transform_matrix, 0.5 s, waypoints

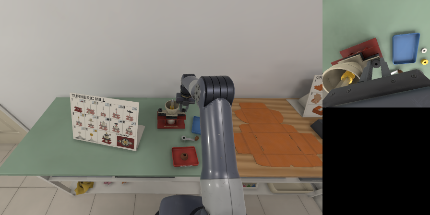R 653 85 130, 1 0 -100, 4 -100 0, 24. Base. Camera 22 163 781, 70 7 -71, 11 -99 0
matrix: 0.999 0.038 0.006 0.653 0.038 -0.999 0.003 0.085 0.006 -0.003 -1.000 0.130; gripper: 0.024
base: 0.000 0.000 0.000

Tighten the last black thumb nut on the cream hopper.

matrix: 0.508 -0.861 0.003 0.654 -0.861 -0.508 0.009 0.084 -0.006 -0.007 -1.000 0.130; gripper: 0.010
